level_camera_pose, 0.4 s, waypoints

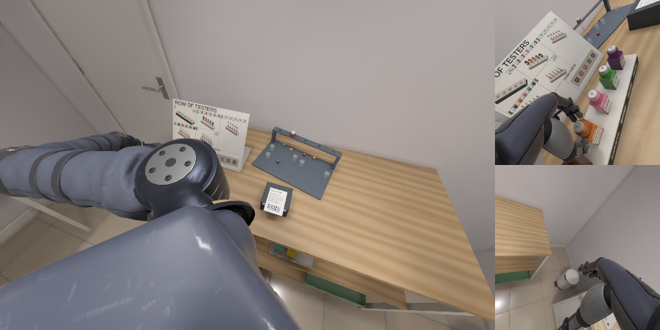R 468 199 -326, 0 100 0, 89 0 46, 96, tips 15 -12 123, 21 106 124, 4 106 125, -13 107 122, -28 104 102. L -376 610 503, 0 100 0, -76 0 -65, 38, tips 15 -20 124, 23 -73 125, 6 -73 126, -10 -41 66, -21 -40 59. Base. Head 63 51. Camera 725, 0 77 63, 100 0 0
R617550169500600500589500546096t500500500i500500500m500500500r500500500l500500500 L406652376500600500424500435038t500500500i500500500m500500500r500500500l500500500 B500500500 E500500

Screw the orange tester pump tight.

L406652376500600501424500435032t500495500i500504500m500506499 E499500
